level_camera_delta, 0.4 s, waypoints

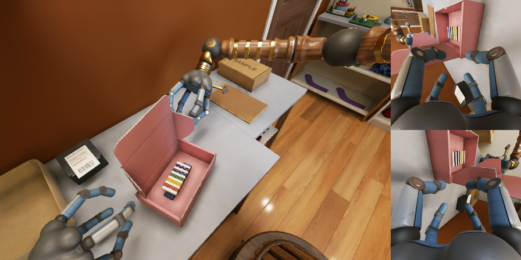R -49 483 468, -40 53 -75, -80 -60 0, 72, tips 0 -46 179, 46 0 179, 0 46 179, -46 0 179. L -204 483 133, 41 52 75, 45 60 -66, 72, tips 0 46 179, 45 0 179, 0 -46 179, -45 0 178. Base. Camera 623, -1 77 64, 100 1 0

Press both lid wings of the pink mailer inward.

R499500497500500500499t500500500i500500500m500500500r500500500 L499500515500499501500t500500499i500500500m500500500r500500500 B500500500
